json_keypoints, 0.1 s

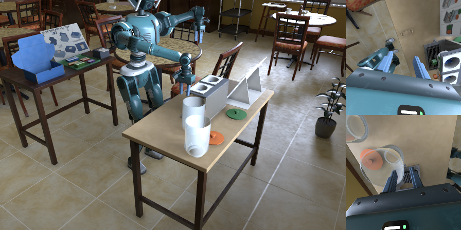R 596 -270 249, 0 0 -100, -100 -6 0, 34. L 332 277 391, 0 0 -100, 88 -47 0, 55. Base. Camera 1453 -1542 1009, -51 69 -51, 80 60 1
{"right": {"points": [595.8, -270.3, 368.9, 623.0, -268.4, 248.9, 568.8, -271.8, 248.9]}, "left": {"points": [332.2, 277.7, 511.0, 365.0, 259.8, 391.0, 299.3, 294.9, 390.9]}, "base": [0.0, 0.0, 0.000]}

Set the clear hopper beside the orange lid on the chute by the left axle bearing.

{"right": {"points": [596.2, -270.2, 355.6, 623.5, -268.5, 235.6, 569.3, -271.7, 235.6]}, "left": {"points": [332.1, 277.7, 511.2, 364.8, 259.9, 391.2, 299.0, 295.0, 391.2]}, "base": [0.1, 0.0, 0.000]}
